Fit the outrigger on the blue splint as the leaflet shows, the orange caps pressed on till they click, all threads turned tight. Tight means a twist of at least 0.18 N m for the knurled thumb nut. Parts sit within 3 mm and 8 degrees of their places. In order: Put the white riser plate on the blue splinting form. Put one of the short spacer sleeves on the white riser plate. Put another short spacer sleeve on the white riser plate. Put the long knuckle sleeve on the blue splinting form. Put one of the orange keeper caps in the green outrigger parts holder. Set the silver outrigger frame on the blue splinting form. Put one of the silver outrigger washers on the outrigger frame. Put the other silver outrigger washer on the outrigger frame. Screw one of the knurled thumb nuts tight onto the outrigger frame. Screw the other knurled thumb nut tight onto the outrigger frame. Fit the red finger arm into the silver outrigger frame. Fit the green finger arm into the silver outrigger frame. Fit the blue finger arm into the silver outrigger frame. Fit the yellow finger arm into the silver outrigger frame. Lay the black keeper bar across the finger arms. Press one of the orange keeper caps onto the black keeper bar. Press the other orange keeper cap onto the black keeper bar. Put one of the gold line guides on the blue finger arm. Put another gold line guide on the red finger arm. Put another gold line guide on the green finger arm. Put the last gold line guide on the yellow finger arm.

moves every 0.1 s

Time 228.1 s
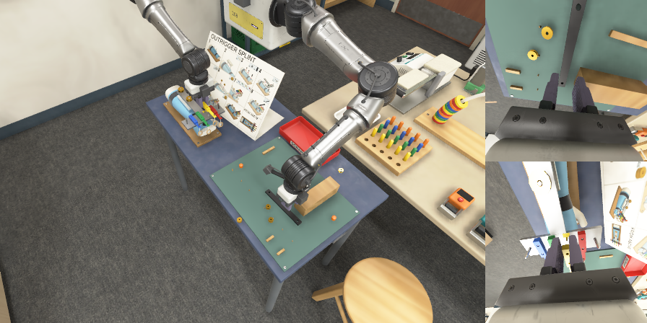C554 R460695462500600500580500560013e412610515 L540719367500600500577500564026e595635415

R500507500
R500513500 L500501500
R500513501 L500508500
R500510500 L500516500
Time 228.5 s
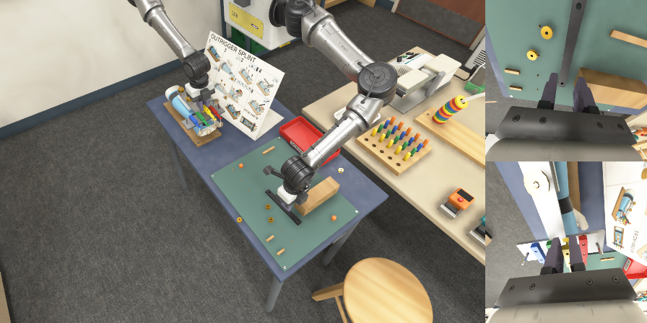C554 R460699462500600500580500560013e413613515 L540721367501600500577500564029e594635415

R500509500 L499522500
R500509500 L500524500
R500508501 L500522500
R500506501 L500517500e491503496
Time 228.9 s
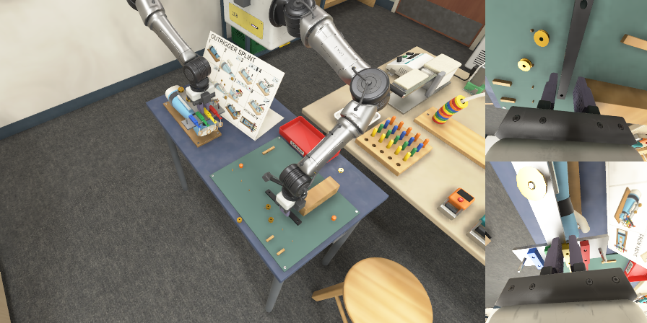C554 R460703461500600500580500560013e413615514 L540730367501600500577500564029e590639413

L500513500
R500502501 L500508500
L501505501
hold
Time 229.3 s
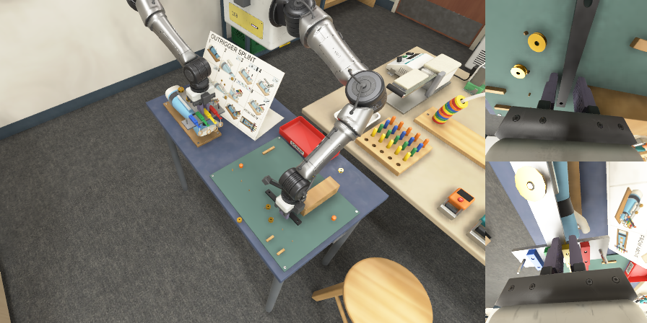C554 R460704461500600500580500560013e413616514 L540734367501600500577500564029e588639412

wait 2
R500502501500500500510 L500500500500500500470
R500502501500500500507
hold
L500500501
hold
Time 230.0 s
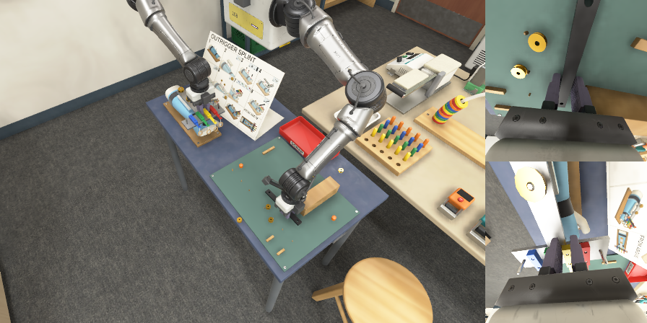C554 R460704462500600500580500560020e413616514 L540735367501600500577500564018e588640412

R500500500
hold
hold
hold
hold
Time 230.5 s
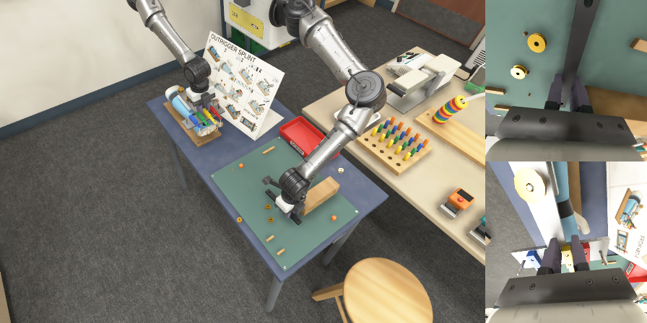C554 R460704462500600500580500560020e413616514 L540735367501600500577500564017e588639412

R500490500 L500490500
R499479502 L499479500
R492472510 L498467501
R483471521 L496461506501498500500
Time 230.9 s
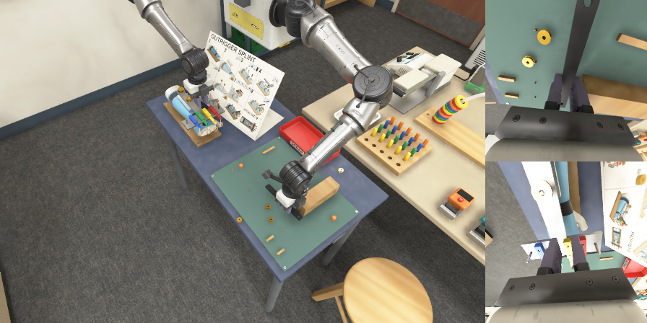C554 R458695465500600500580500560020e411611517 L540724367501600500576500564017e591637413

R476474531501499500500e478473531 L487467518501492501500
R471479537 L477477529500486500500
R470483539500499500500 L472484535500483500500
R470484539500499500500 L471487536500483500500
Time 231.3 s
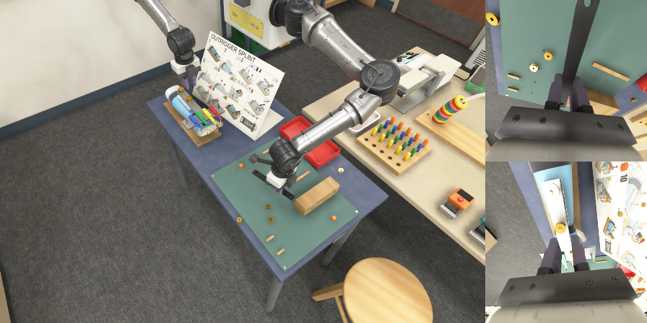C554 R445686481500600500579500561020e400601532 L530714380500600500561500579017e595634415

R470483539 L471488537501483500500
R470483539501499500500e481484548 L471488537501482500500
R470483539 L470488537500482500500
R470483539500499500500 L470488537500482500500
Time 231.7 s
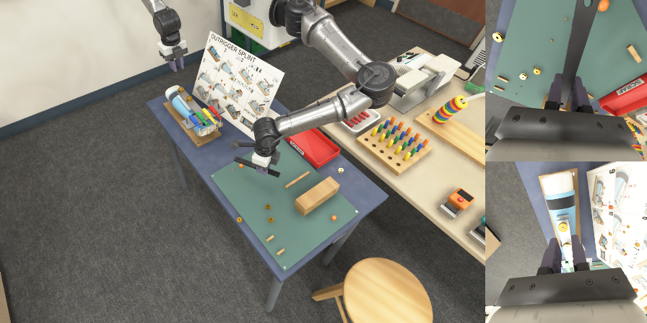C554 R432678497500600500579500562020e391594553 L517708396500600499538500592017e592634413

R470483539 L471488537501482500500e482498491
R470483539501499500500 L471488537501482500500e480500491
R471483539501499501500 L471488537500482500500e477503491
R470483539 L471489538500482500500e473502490
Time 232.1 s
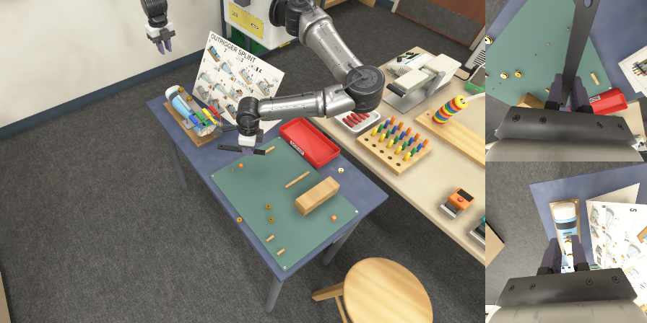C554 R419670514500600500578500563020e386592579 L504703412501600500512500599017e583634410

R470483539500499500500 L470488538500482500500
R470483539 L470488537501482500500
R470483539501499500500e504517559 L470487537501483500500
R470484539501499500500 L471488538500483500500
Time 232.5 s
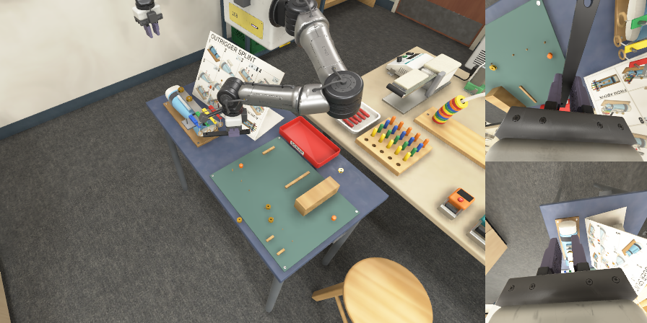C554 R405663532500600500577500564020e386596606 L490697428501600500486500599017e569635405

R471483538 L470488538500482500500
R471483538 L470490538500482500500e453502496
R471484537500499501500 L471491537500483500500e453500498
R473485534 L471491535501483500500e454502501
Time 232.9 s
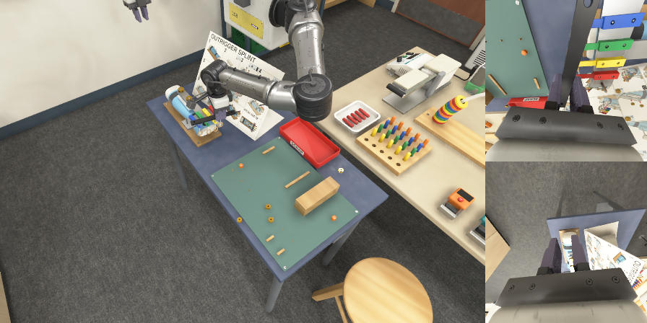C554 R392655548500600499576500565020e392605628 L477693445501600500460500592017e549636403

R480488526501499500500 L472493534501483500500e454504504
R486492517 L474496533500484500500e457503505
R493496508 L480498525500488501500
L487499516500492501500
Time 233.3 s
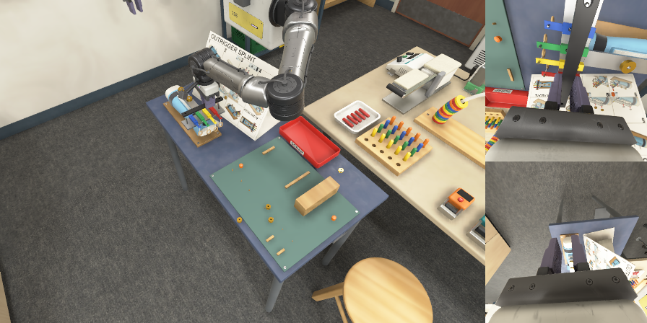C554 R387652554500600500575500566020e395609636 L467691457500600501442500582017e530638405

L495500507500496500500
hold
hold
hold
L501508500501500499500
